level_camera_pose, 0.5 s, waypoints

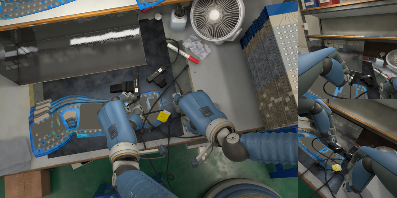R 127 1010 177, -15 99 5, -37 -10 92, 8, tips 29 50 176, 32 99 179, 11 70 119, -19 65 106. L -52 938 214, 29 80 53, 66 24 -71, 0, tips 26 -60 198, 30 -88 200, 11 -72 101, -19 -69 90. Camera 1066, 0 97 23, 100 0 0
R532752294485599505463490592008t500500500i500500500m500500500r500500500 L487734303529580553566524429000t500500500i500500500m500500500r500500500

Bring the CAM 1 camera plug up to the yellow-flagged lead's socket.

R530758294486599507478490597005t500503499i500496498m500500497r500500497 Lt508473490i505525490m500501501r500501500
